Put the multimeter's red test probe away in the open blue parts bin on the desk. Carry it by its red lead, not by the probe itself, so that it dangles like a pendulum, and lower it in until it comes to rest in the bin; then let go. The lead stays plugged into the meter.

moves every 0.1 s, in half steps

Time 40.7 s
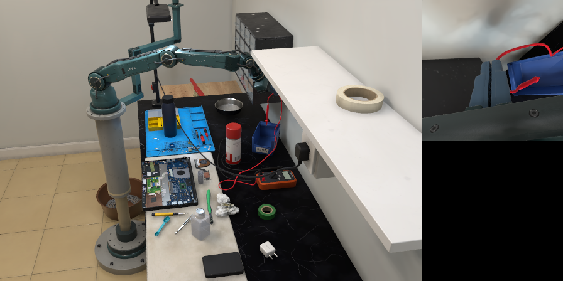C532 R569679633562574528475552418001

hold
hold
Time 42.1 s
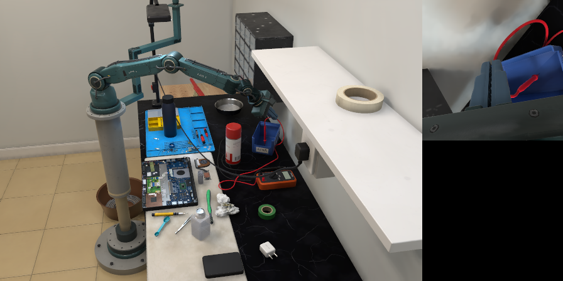C532 R568707631561574527466556425001

R476526440494502505500
R473532439491502508500
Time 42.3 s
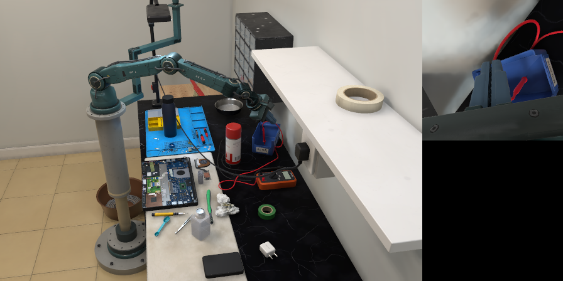C532 R565710624560576525464553424001

R472542445486502512500
R473548455482500513500
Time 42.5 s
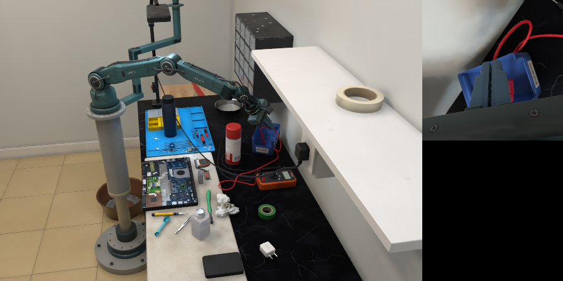C532 R563714619557579521461548422001

R477552475479494515500
R481552495477490516500
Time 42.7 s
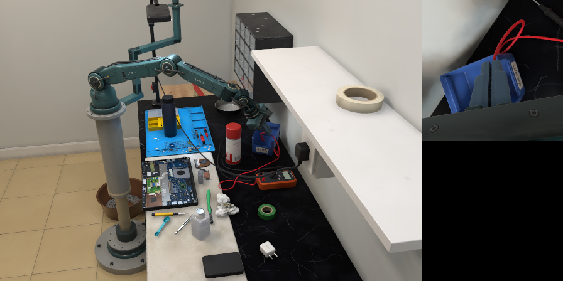C532 R560719616553583516461541417001

R488550517480486517500
R495548528482486513500
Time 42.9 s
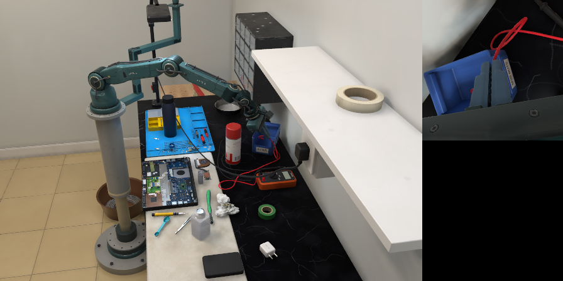C532 R559724618547587513463533413001

R501546536486488509500
R504542536490490506500
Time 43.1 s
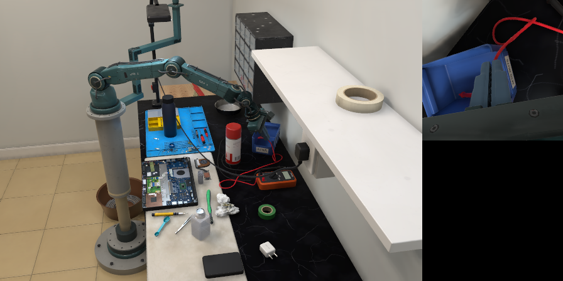C532 R560729622545589511466528410001

R505540535493492504500
R505536535494492502500
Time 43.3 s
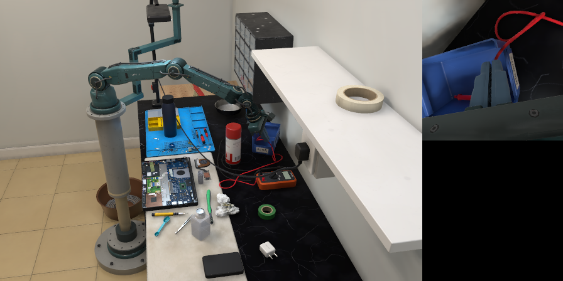C532 R560732625543589510468526409001

R506528529
R504522520497496500500
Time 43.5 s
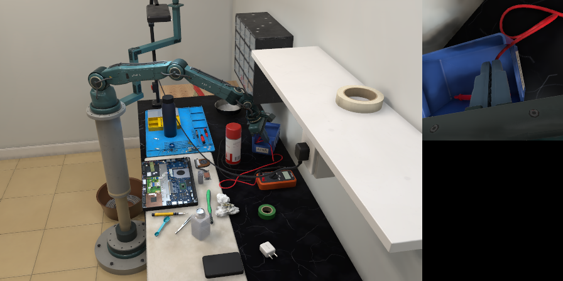C532 R560735627543590510469525408001

hold
hold
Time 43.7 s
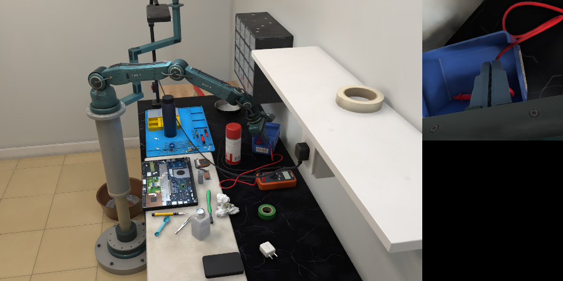C532 R561736628543590510470524408001

R500500500
hold
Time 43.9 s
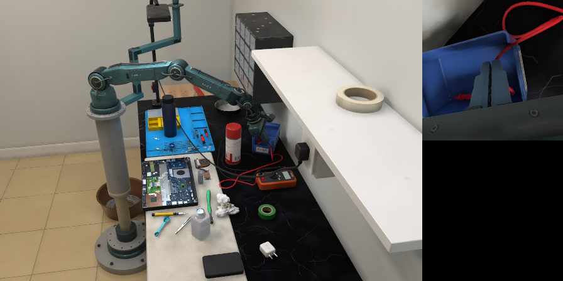C532 R561736628543590510470524408001

hold
hold
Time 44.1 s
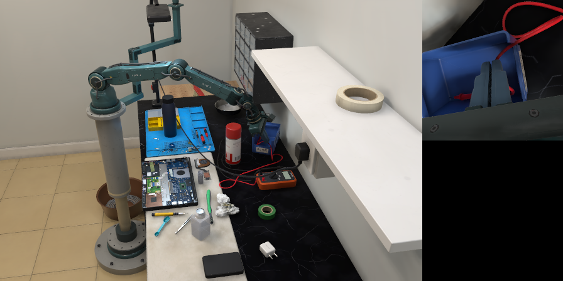C532 R561736628543590510470524408001

hold
R500500500500500500512
hold
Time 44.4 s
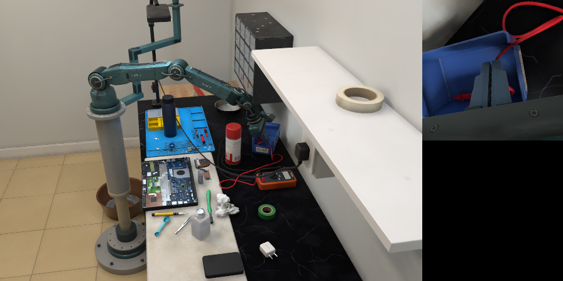C532 R561736628543590510470524408001

hold
hold
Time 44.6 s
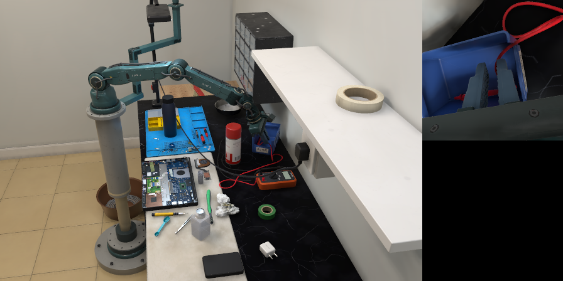C532 R561736628543590510470524408013

hold
R500492500
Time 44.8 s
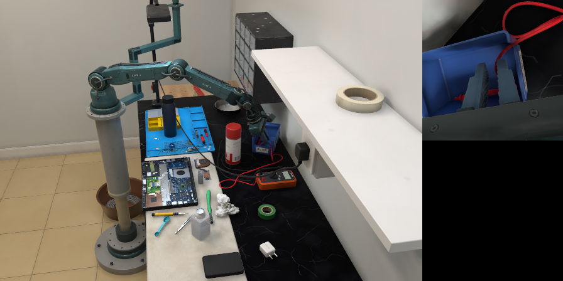C532 R561736628543590510470524408013

R497482500
R496460498
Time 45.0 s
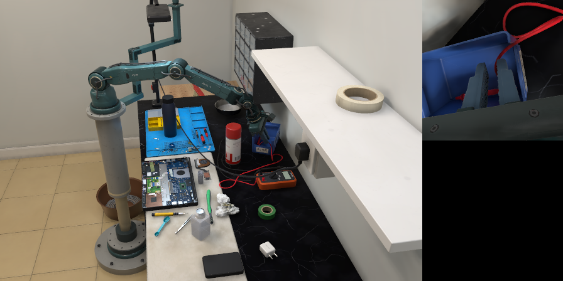C532 R561735628543590510470524408013

R492442496498498501500
R491422492499498498500
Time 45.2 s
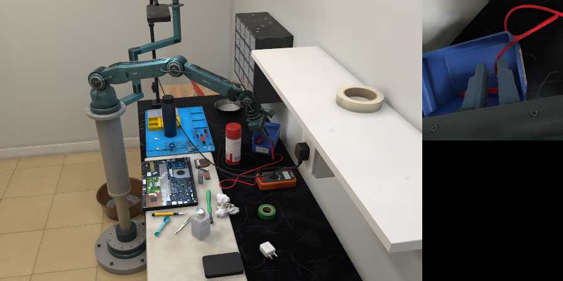C532 R560730628543590509470524408013

R490408485498498494500
R494400474500502487500
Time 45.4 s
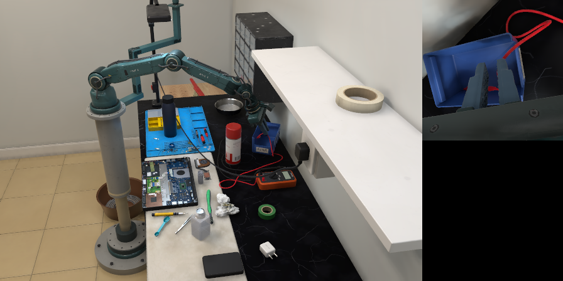C532 R559723627544589509471524407013

R496396467499502483500
R497408466499504480500
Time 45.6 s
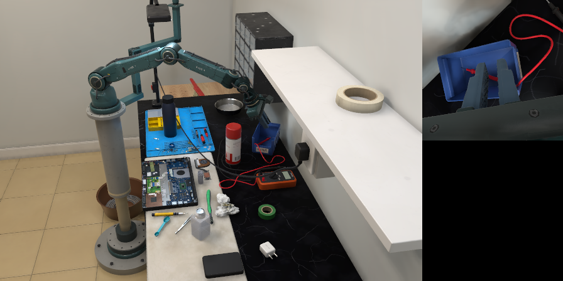C532 R559713625548587509472525407013

R500420469497502481500
R501446476498502486500
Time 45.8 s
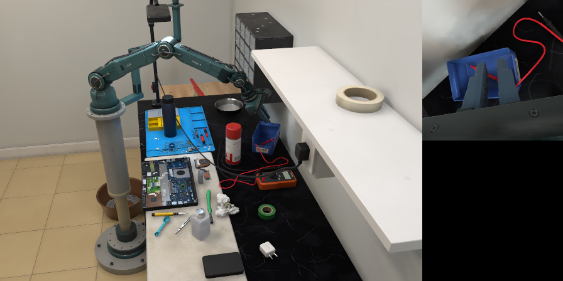C532 R558703621555583507473526407013

R500464484
R499484493500502497500
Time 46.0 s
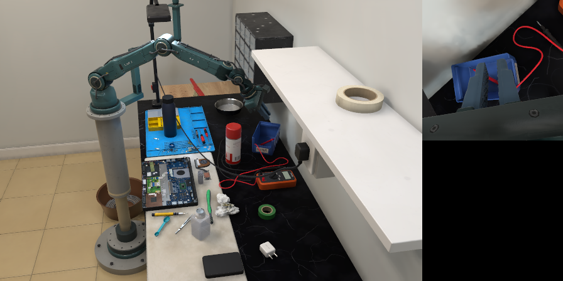C532 R558700619558582507473527407013

hold
hold
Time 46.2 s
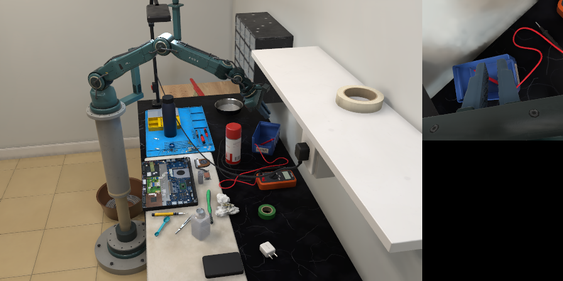C532 R558698619558581507473527408013

hold
R498500491499500498500
R495498478
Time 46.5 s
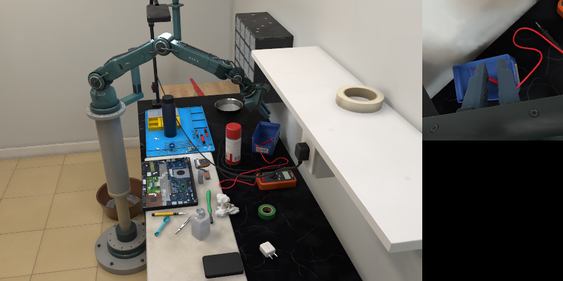C532 R558698619558581506473527408013

R488494458496500498500
R481490440495500497497
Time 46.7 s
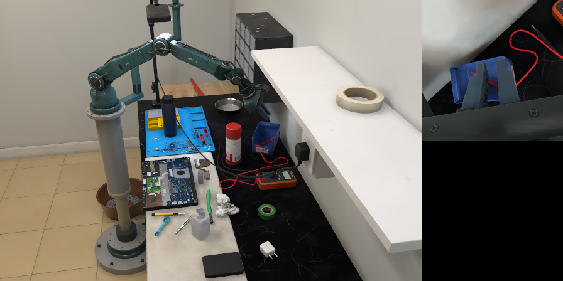C532 R557698615559581506473526407013

R470488418492500496500
R465488402492500496500
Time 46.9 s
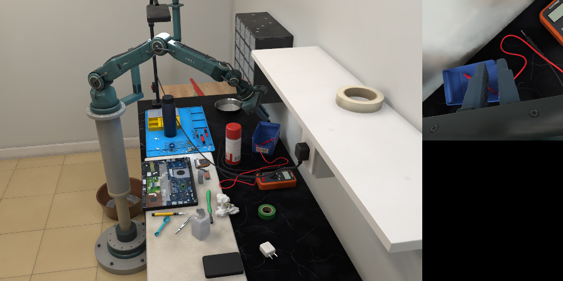C532 R555697608560580504473524407013

R460486390489502496500
R455488387489502496500
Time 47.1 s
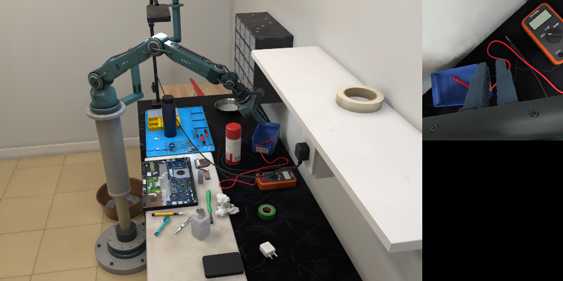C532 R552696600561580502474522406010

R452490386489500496497
R448492387489500496500
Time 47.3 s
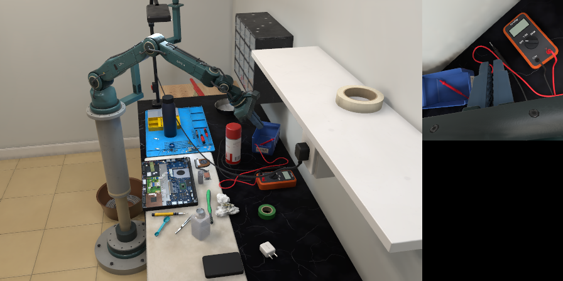C532 R548694589562579499473519406004

R447494393489500496500
R442498392489500496495
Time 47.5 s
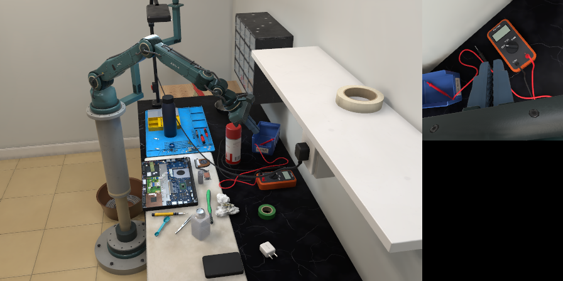C532 R543694579563578496474516405004

R437504396487500497500
R431508399487500497500
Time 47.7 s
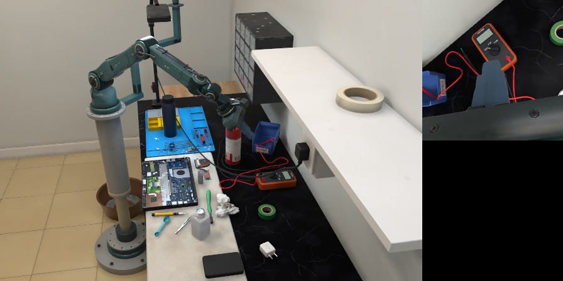C532 R536694566564577492474512404000

R428514404487498497500
R425522407489498499500
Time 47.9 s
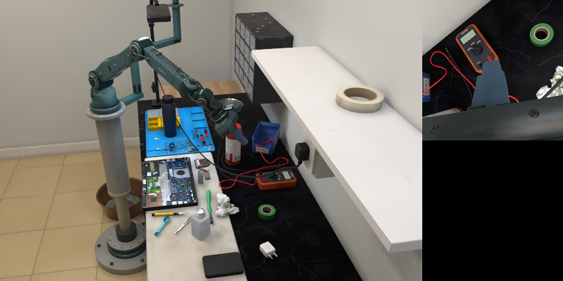C532 R529695556565576489475508404000

R424532409487496500500
R428542417487496500500
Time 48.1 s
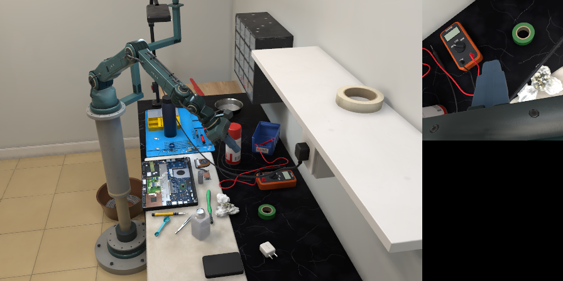C532 R523697550565575488475505403000

R437560428487494500500
R451572444488492502500
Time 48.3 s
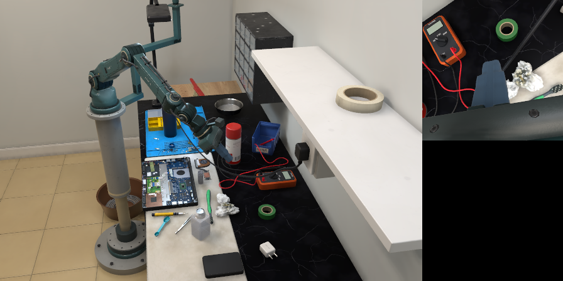C532 R515703540565574485478500403000

R469588463491490502500
R485598476491488502500
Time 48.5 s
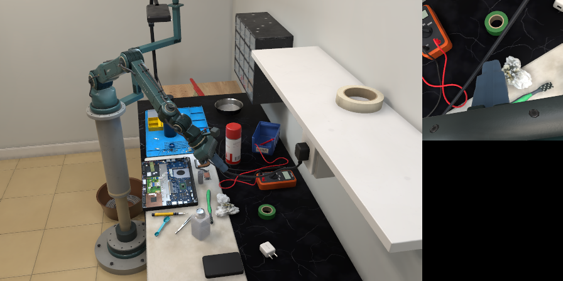C532 R511711536565574485481497402000

R504604486493490501500
R521600491496492501500
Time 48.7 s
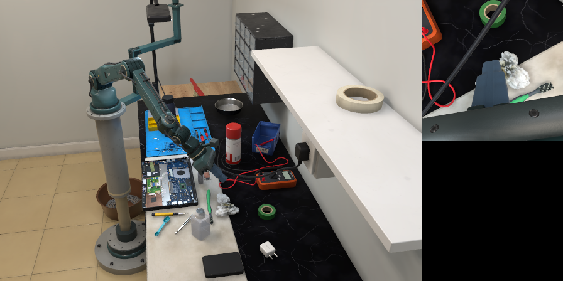C532 R511721534565574486485494401000

R539592494497494500500
R551582496
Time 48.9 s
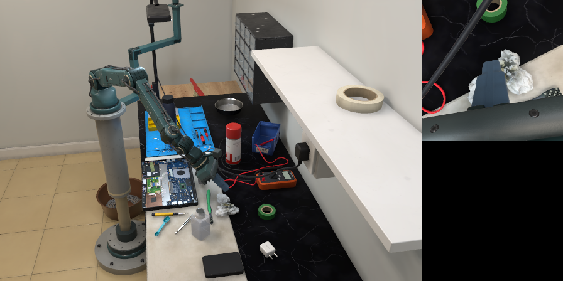C532 R514730534565574487487494401000

R553568498498498501500
R544556497
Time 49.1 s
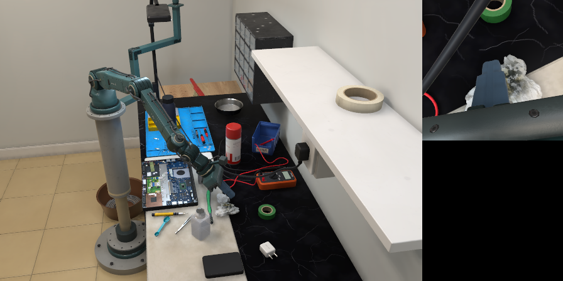C532 R520737534565574487488493401000

R536544496
R529538494
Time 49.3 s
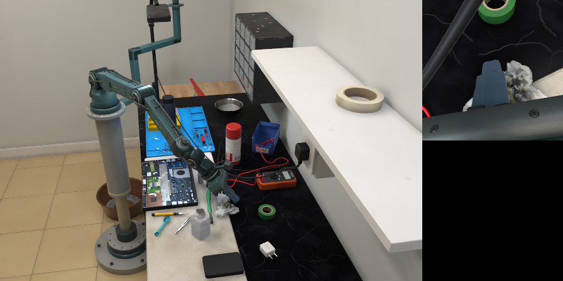C532 R523741533565575487488493401000

R520526486
R510514478499504498500
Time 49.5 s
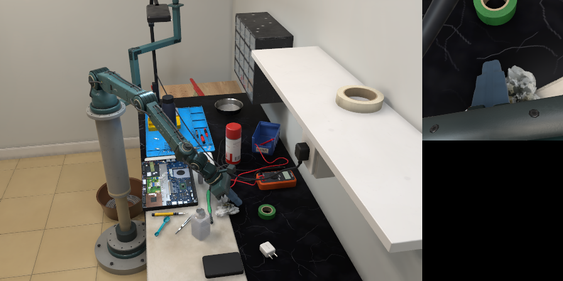C532 R526744532565575487488493401000

R504504473
R503500472500506500500
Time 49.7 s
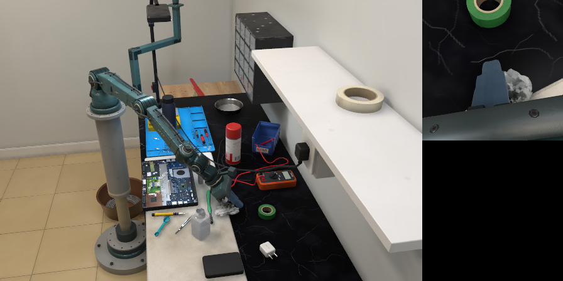C532 R526745530565574485487493401000

R501500473500506500500
R500500479
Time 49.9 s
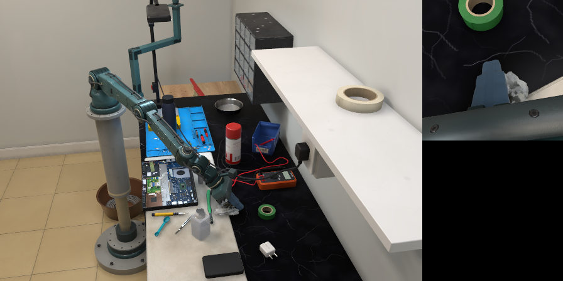C532 R526745527565575484485493401000

R498500486
R501500494500502500500
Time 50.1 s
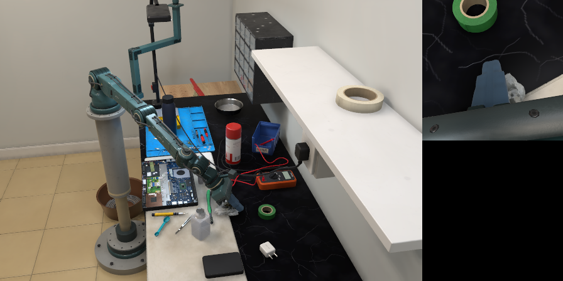C532 R526745526565574484484493402000

hold
hold
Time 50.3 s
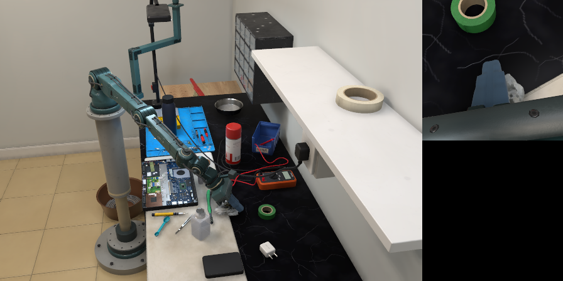C532 R526745526565575483483493402000

hold
hold
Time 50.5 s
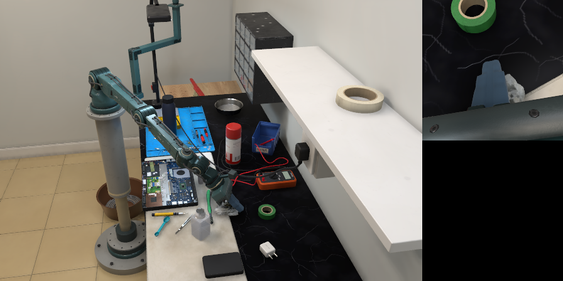C532 R526745526565575483483493402000

hold
hold
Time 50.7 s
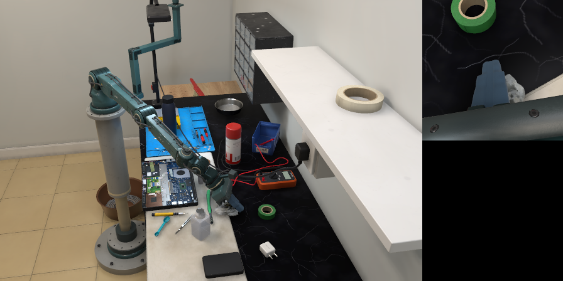C532 R526745526565575483483493402000

hold
hold
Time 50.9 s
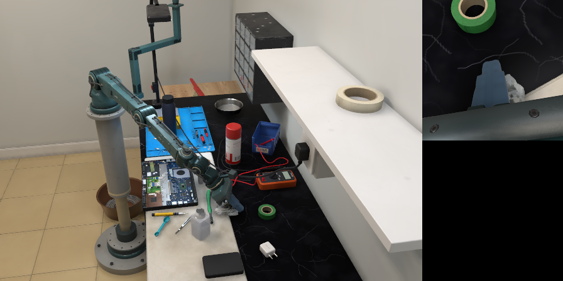C532 R526745526565575483483493402000

hold
hold
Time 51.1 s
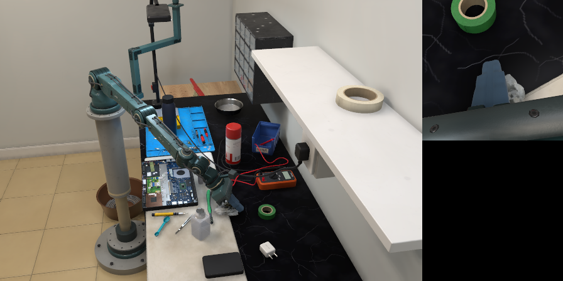C532 R526745526565575483483493402000

R496494501
R487486503
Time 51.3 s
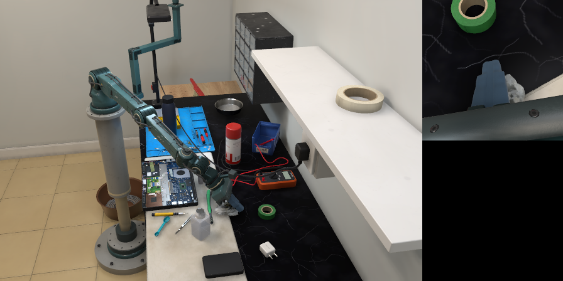C532 R526745526565575483483493402000

R473470502
R457462502499498498514
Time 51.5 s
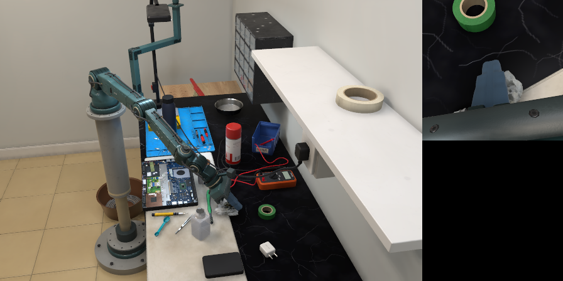C532 R524743526565574483483493402000

R437458493499494498500
R421462483497492500529
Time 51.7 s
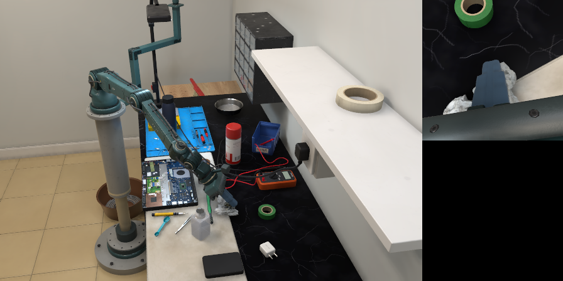C532 R519738526566574484484492402000

R408466470496492498500
R402468467493490498522
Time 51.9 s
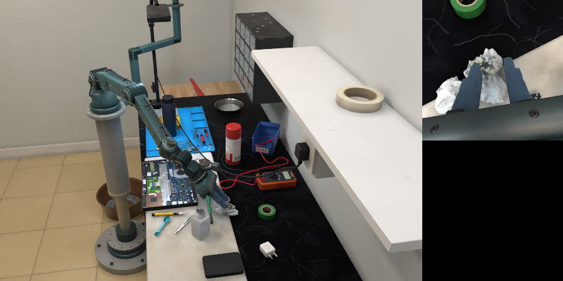C532 R510735523566573484487491401029

R398472462493490498500
R404472463494490499509
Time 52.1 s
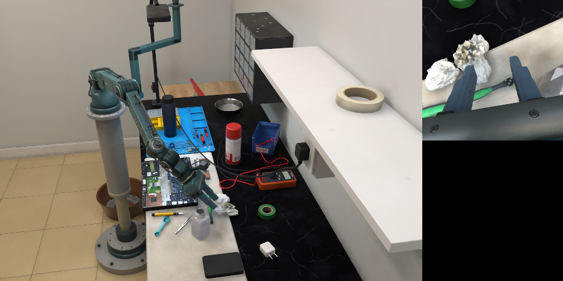C532 R500732519567572485490488401043

R416476468496490498500
R431480474496492498503
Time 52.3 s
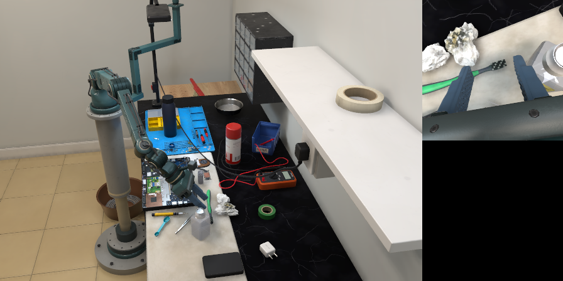C532 R494730517568572485492487401052

R452488483
R471492487500496500500
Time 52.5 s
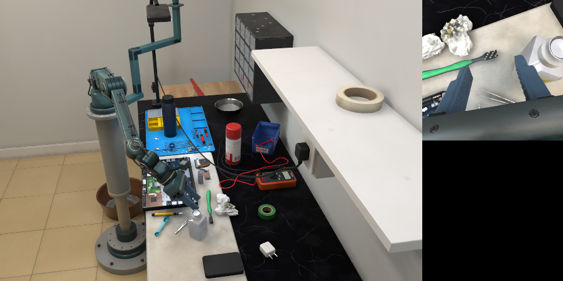C532 R486728514569571486495486401055

R486496496500498500500
R496500498
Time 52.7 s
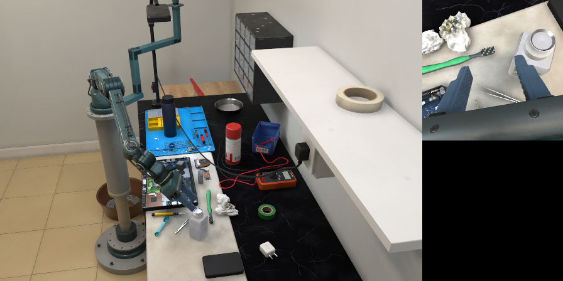C532 R485728513569571487496486401055

hold
hold
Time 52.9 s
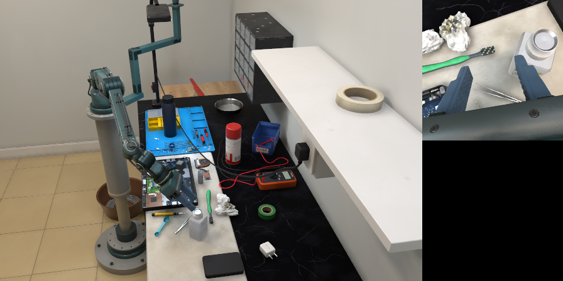C532 R485728514569571487496486401055

R500500500
R500498500
R496492501
